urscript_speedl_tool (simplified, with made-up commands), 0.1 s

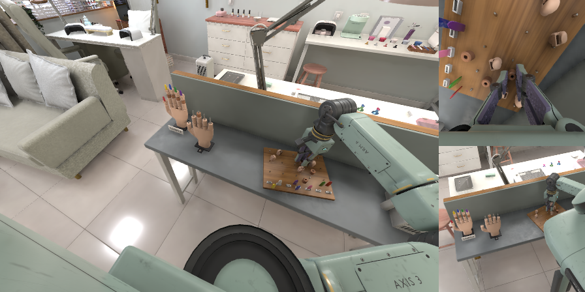R 344 526 383, 0 100 0, -25 0 97, 15. Base. Camera 565, 0 75 66, 100 0 0

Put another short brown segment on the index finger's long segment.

speedl(in_tool([0.024, 0.011, -0.144, 0.00, 0.00, 0.04]), a=5)
rq_move(234)
set_base([0.000, 0.000, 0.00])
